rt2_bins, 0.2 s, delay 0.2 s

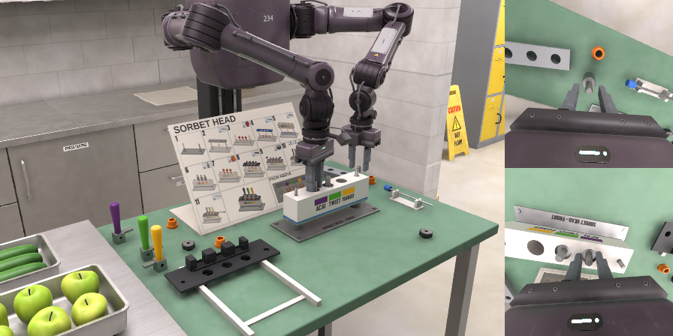R 475 -71 114, 0 0 -100, 26 -97 0, 26. L 380 201 76, 0 0 -100, 97 26 0, 36. Base. Camera 1336 -859 604, -77 53 -36, 57 82 -2

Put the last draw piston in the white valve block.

0 128 128 128 128 128 128 195 127 128 127 128 128 128 255 128 128 128
